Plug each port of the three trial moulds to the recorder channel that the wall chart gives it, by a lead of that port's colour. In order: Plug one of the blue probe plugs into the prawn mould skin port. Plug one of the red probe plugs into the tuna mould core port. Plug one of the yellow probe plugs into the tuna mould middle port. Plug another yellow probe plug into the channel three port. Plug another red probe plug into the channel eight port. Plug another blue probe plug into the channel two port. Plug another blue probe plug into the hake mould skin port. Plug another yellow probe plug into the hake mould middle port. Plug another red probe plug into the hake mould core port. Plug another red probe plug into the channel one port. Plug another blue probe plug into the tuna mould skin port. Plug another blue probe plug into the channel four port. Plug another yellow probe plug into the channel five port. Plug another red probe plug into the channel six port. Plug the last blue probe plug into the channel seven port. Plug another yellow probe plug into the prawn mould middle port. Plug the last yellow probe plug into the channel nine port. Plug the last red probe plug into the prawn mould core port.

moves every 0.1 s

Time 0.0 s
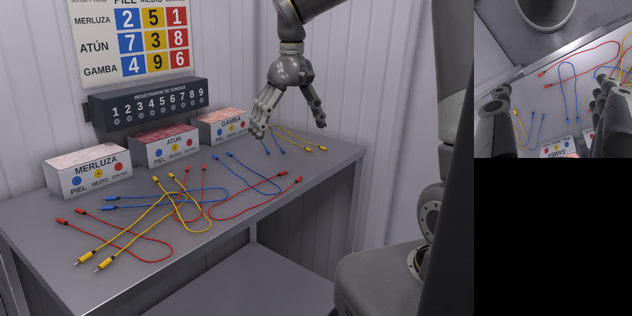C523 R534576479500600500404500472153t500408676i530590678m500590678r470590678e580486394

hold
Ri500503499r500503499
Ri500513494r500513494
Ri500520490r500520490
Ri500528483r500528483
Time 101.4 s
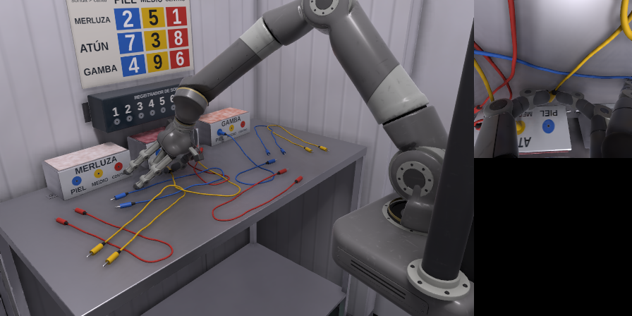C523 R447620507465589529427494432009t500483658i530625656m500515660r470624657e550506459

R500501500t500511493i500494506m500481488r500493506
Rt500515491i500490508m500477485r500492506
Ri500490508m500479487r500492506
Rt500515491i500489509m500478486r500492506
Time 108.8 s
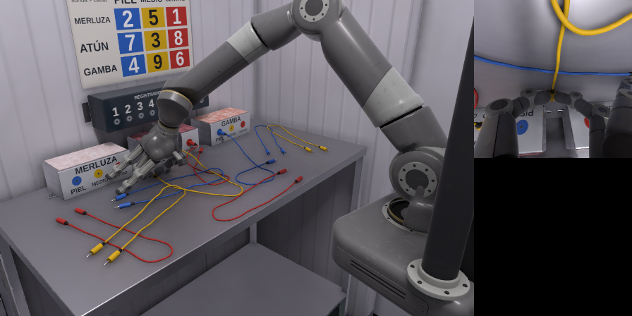C523 R436620499463589527429491430005t500484657i530622660m500512660r470622660e544509458

R500499500t500509494i500491508m500486491r500490508
R500498500t500506496i500491507m500490494r500490508
R501496500t500508495m500487492r500493505
R502494499t500509494i500491506m500485491
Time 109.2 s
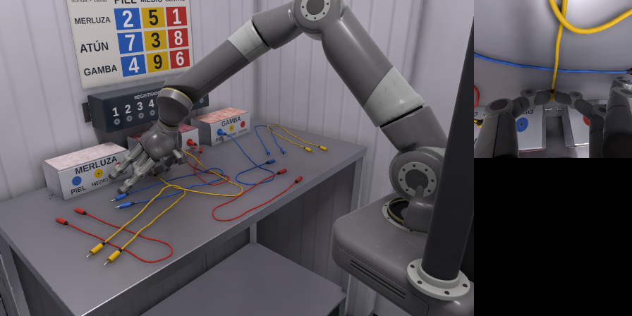C523 R437618499462589527429491430005t500484658i530612667m500512660r470610669e545508458

R503491497t500511493m500483489r500498501
R504486496t500512492m500481487r500497502
R505483495i500502499m500481488r500496502
R506482493t500509495i500503498m500487492r500494503
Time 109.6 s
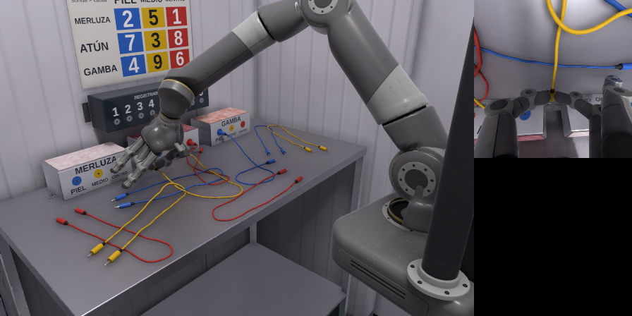C523 R439612497462589527429491430005t500484658i530604673m500512660r470606672e548505456

R505486494t500506496i500503498m500491495
Rr500495503
Ri500503498r500494503
R500500500i500504497r500495502
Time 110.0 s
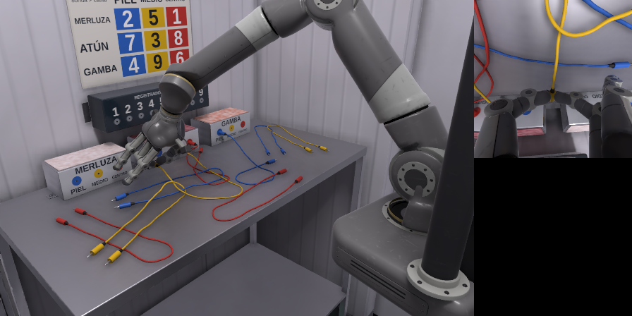C523 R440610496463589527429491430005t500484658i530603673m500512660r470599675e550503454

hold
Ri500505497r500498501
R500498501497500503500
R501496502494500506500
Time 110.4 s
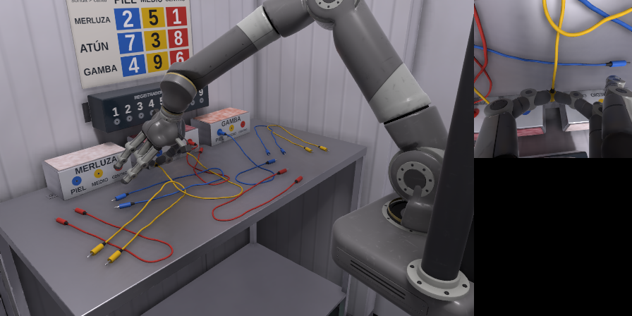C523 R439609496461589525429489430005t500484658i530605672m500512660r470596676e551503455

R503494503490499509500m500490494r500498500
R502492503488499512500t500508495m500488493r500499500
R502491504486499515500t500510494m500485491e532506530
R502489504484498516500t500511493m500483489e536510534
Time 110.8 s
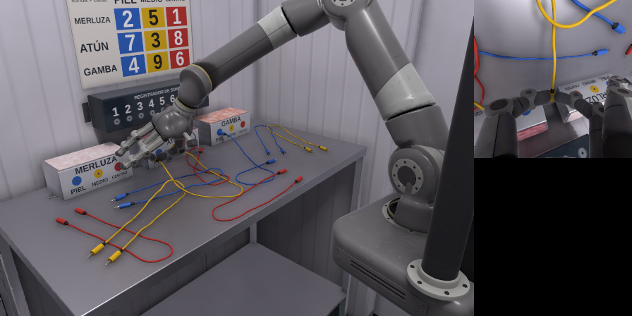C523 R440605497444583508435462435005t500484658i530608670m500512660r470595676e562504465

R503489505483498517500t500513492m500481488e538515538
R503487506483499517500t500514491m500479486
R503485507483499517500
R503481509484498518500t500516490m500476485
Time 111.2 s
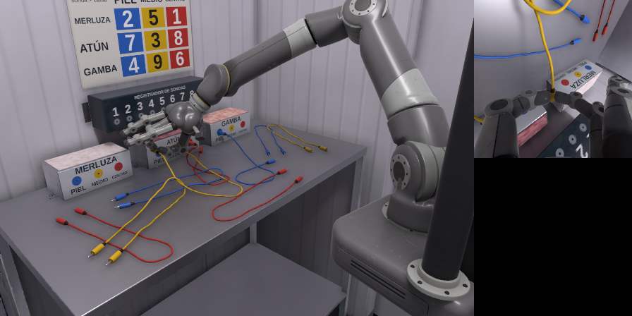C523 R441599499427567488448433447005t500484658i530608670m500512660r470595676e577512482

R504476512484498517500
R505471515485499516500
R505469517487499514500
R505470518490499512500
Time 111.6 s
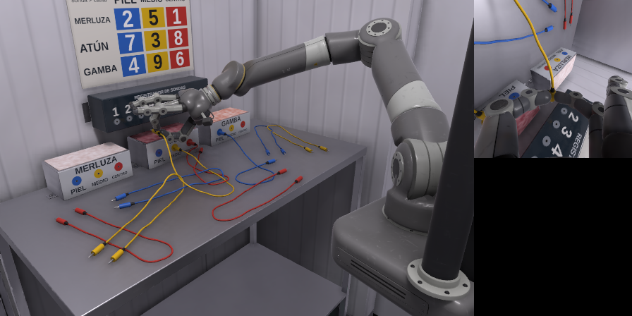C523 R442586505415547475464415462004t500485658i530608670m500512660r470595676e593529497

R501476517492499509500
R496483517493499507500
R494493514496500504500t500515490m500478485r500499500
R495500510t500512492i500499501m500483489r500497501
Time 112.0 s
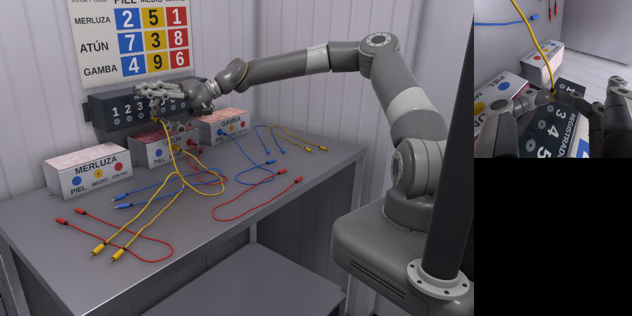C523 R441580512412538472471410469004t500485658i530608670m500512660r470595676e595537502

R496501505t500508495i500498501m500488493r500496502
R496501502m500489494r500498501
R497500501500500501500r500501500
Ri500498501
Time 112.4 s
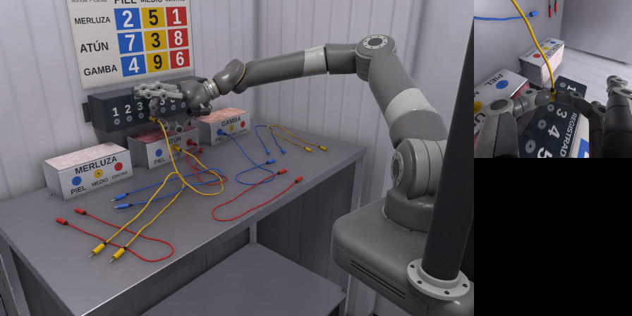C523 R439580513412537472472409469004t500484658i530606672m500512660r470592677e593539503

R500500501
hold
Ri500498501r500501499
hold
hold
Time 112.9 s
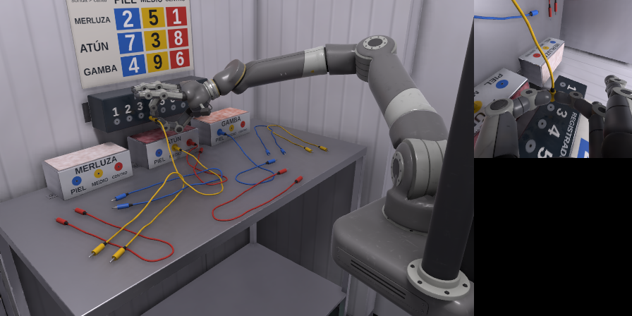C523 R439580513412537472472409469004t500484658i530603673m500512660r470594676e593539503

R495500504499499499500i500498501
R490500509498497498500
R487501512499497498500
R489501512499497499500i500498501
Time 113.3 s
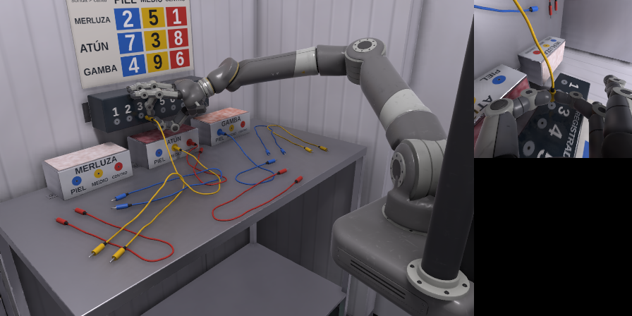C523 R435581517414539468471409469004t500484658i530601674m500512660r470594676e587541503

R492500508
R495500505
R496500503
R497500503
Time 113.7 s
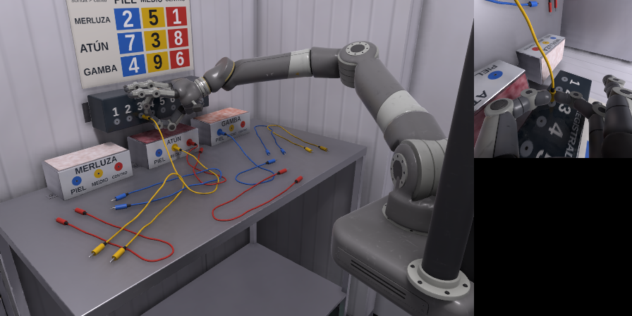C523 R433581519414538466471409469004t500484658i530600674m500512660r470594676e583543504

R497500504
R498500504
R498500503t500509495i500498500m500486492
Rt500511493m500484490
